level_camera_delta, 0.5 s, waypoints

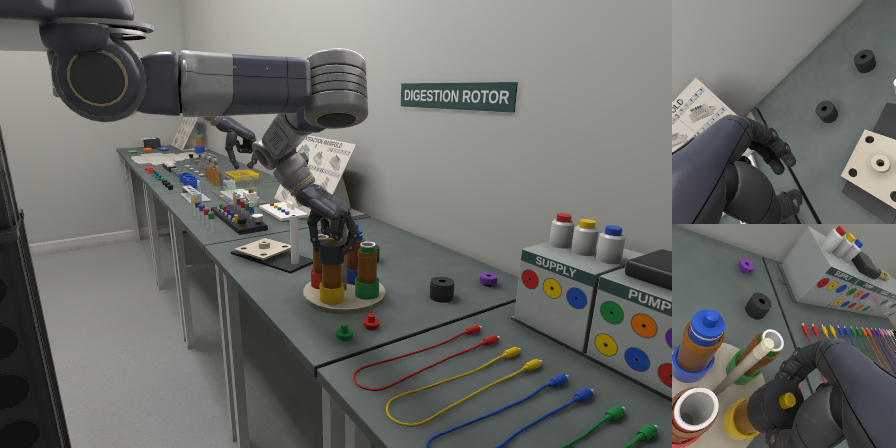R -11 327 924, 0 100 1, 98 0 -21, 44, tips 10 17 124, 24 75 125, 6 76 124, -10 40 60, -21 39 54. L -267 214 1313, 0 100 0, -93 0 -36, 23, tips 15 -28 124, 24 -66 125, 6 -66 125, -10 -40 66, -22 -39 60. Base. Camera 1245, 0 29 96, 100 1 0

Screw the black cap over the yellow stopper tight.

R500500498498594500488t501499500i500501500m500499500r500500499l500500499 L501500500500500500499t500500500i500501500m500500500r500500500l500500500 B500500500
